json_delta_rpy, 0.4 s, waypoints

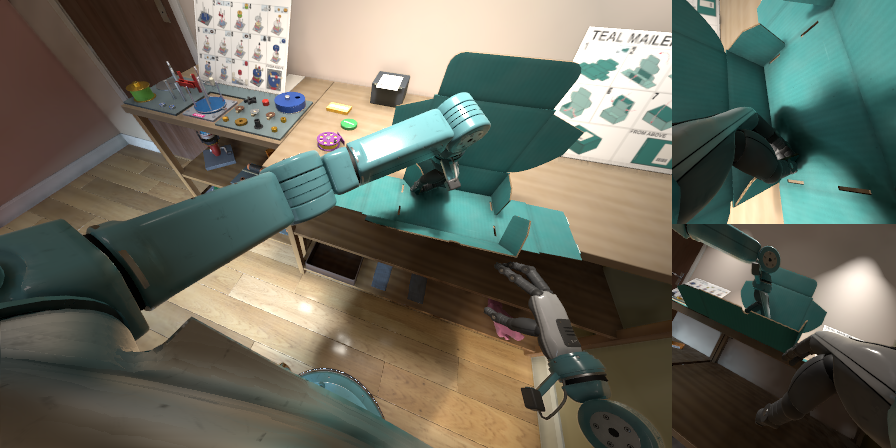R 469 -215 768, 54 49 -68, 74 11 66, 84, tips 15 0 125, 21 98 127, 4 99 125. L 646 -2 817, 1 46 -89, -68 65 33, 0, tips 13 -34 124, 20 -47 124, 5 -47 122. Base. Camera 186 29 1230, 54 24 -81, 40 -92 0

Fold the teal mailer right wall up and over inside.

{"right": {"position": {"x": 41.5, "y": -30.5, "z": -20.8}, "rotation": {"roll": 12.4, "pitch": 9.3, "yaw": -4.1}, "grip": 0.68, "thumb": {"thumb_x": 0.0, "thumb_y": 9.9, "thumb_z": -0.1}, "index": {"index_x": 0.0, "index_y": -6.7, "index_z": -1.0}, "middle": {"middle_x": 0.0, "middle_y": -7.8, "middle_z": 0.1}}, "left": {"position": {"x": -3.5, "y": 6.1, "z": -15.8}, "rotation": {"roll": 1.6, "pitch": 1.8, "yaw": 0.4}, "grip": 0.01, "thumb": {"thumb_x": 5.4, "thumb_y": -28.9, "thumb_z": -11.4}, "index": {"index_x": -0.7, "index_y": 13.2, "index_z": -7.2}, "middle": {"middle_x": -0.2, "middle_y": 3.6, "middle_z": -2.4}}, "base": {"forward": 0.1, "left": -0.1, "turn_left": 0.0}}
